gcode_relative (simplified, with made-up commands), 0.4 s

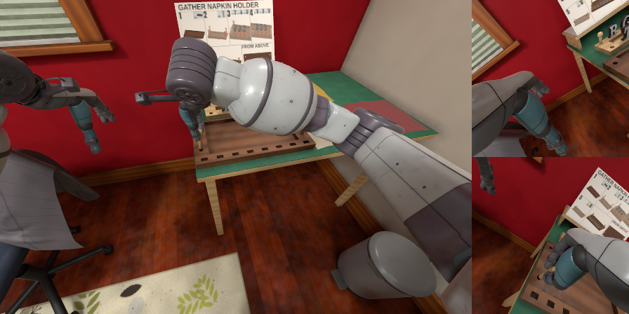R 695 9 111, 0 0 -100, 100 1 0, 10, tips 22 38 153, 30 64 154, 6 74 155. L 731 279 135, 0 0 -100, -100 0 0, 119, tips 22 14 152, 30 -130 154, 6 -130 154. Base. Camera 256 -18 460, 65 -15 -75, -23 -97 0

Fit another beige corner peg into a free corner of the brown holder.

T1 G91 G1 X0.8 Y3.2 Z-3.1 A-2.8 B0.1 C0.0 S0.0
